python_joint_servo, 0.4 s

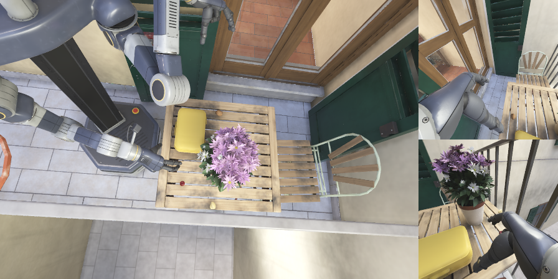R joints -57 15 30 106 6 -63 34, 463 95 832, 6 64 -76, 99 4 11, 96, tips 15 -12 123, 24 105 124, 6 106 125, -10 40 66, -21 39 60. L joints -3 101 33 118 -85 -114 -19, 310 437 1148, 43 -4 -90, -14 -99 -3, 96, tips 15 12 123, 24 -106 124, 6 -106 125, -10 -40 66, -21 -39 60. Torso joints 482. Camera 661 -7 1710, -15 30 -94, 66 74 13
right.servo_j([-1.002, 0.253, 0.527, 1.851, 0.113, -1.096, 0.588])
right.gripper.move(0.096)
right.move_thumb(0.015, -0.012, 0.123)
right.move_index(0.024, 0.105, 0.124)
right.move_middle(0.006, 0.106, 0.125)
right.move_ring(-0.010, 0.040, 0.066)
right.move_little(-0.021, 0.039, 0.060)
left.servo_j([-0.051, 1.767, 0.572, 2.051, -1.488, -1.990, -0.336])
left.gripper.move(0.096)
left.move_thumb(0.015, 0.012, 0.123)
left.move_index(0.024, -0.106, 0.124)
left.move_middle(0.006, -0.106, 0.125)
left.move_ring(-0.010, -0.040, 0.066)
left.move_little(-0.021, -0.039, 0.060)
torso.move(0.482)

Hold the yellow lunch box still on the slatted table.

right.servo_j([-0.950, 0.080, 0.487, 1.828, 0.368, -0.930, 0.857])
right.move_middle(0.005, 0.106, 0.125)
left.servo_j([-0.052, 1.766, 0.572, 2.051, -1.488, -1.990, -0.335])
left.move_ring(-0.010, -0.041, 0.066)
